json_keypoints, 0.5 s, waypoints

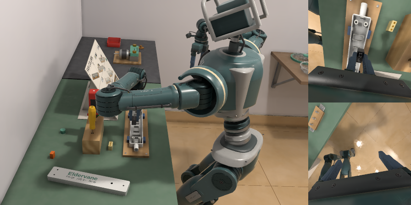R 321 -368 205, 1 0 -100, 0 -100 0, 110. L 357 164 96, 0 1 -100, 84 54 0, 19. Base. Camera -324 1182 862, 44 -76 -49, -84 -53 8
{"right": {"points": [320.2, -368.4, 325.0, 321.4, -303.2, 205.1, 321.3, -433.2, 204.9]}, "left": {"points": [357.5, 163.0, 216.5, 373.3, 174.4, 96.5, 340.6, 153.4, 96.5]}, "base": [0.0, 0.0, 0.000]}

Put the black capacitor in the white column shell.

{"left": {"points": [357.5, 142.0, 185.4, 369.3, 150.6, 65.4, 344.9, 133.5, 65.5]}, "base": [-0.1, 0.0, 0.000]}
